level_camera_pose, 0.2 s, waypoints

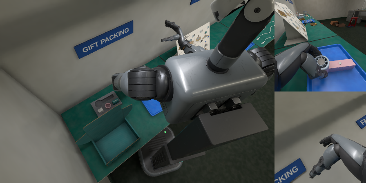R 189 596 781, -96 7 28, 22 -42 88, 96, tips 17 -13 122, 29 106 123, 6 107 125, -18 107 121. L 228 999 625, 31 85 -43, -80 -1 -60, 50, tips 16 -10 124, 26 -76 125, 6 -76 124, -13 -41 63. Base. Camera 1838, 2 87 50, 100 -2 0
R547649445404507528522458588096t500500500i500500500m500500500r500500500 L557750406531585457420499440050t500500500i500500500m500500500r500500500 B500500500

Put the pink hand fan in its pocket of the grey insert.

L557750406531585457420499440036t502472496i499514498m500515496r500500498
